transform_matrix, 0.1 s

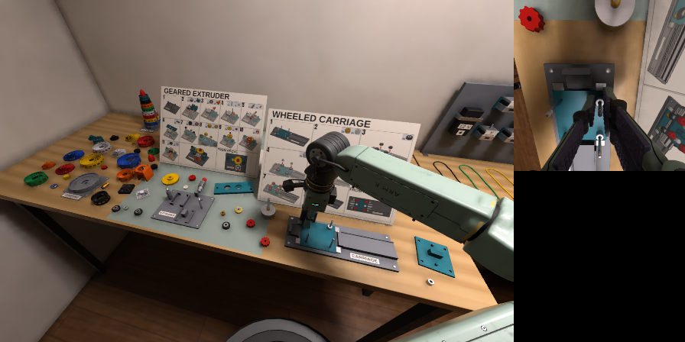R 611 -39 32, 0 0 -100, 100 0 0, 11. Base. Camera 238 21 522, 73 18 -65, 24 -97 0
matrix: -0.001 1.000 0.004 0.611 1.000 0.001 0.003 -0.039 0.003 0.004 -1.000 0.032; gripper: 0.011
base: 0.000 0.000 0.000

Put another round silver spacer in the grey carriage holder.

matrix: -0.001 1.000 0.005 0.612 1.000 0.001 0.003 -0.040 0.003 0.005 -1.000 0.032; gripper: 0.021
